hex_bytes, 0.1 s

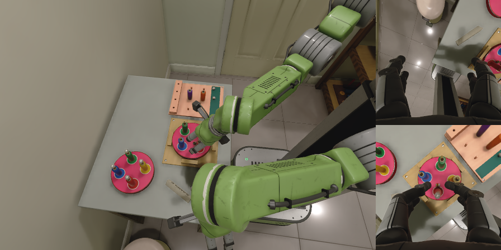R 36 592 309, -28 92 28, 71 0 70, 25, tips 19 -21 146, 18 20 146, -18 51 148, -18 -50 148. L 49 532 57, 1 100 0, -26 0 96, 126, tips 18 74 147, 18 -74 147, -18 -74 147, -18 74 147. Base. Camera 696, -1 86 51, 100 1 0

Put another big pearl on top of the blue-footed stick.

7EA7FF837800800800CB88008008008008008008008167FC8007EA7FC800800800800800800000800800800800800800800800800800800800800800800
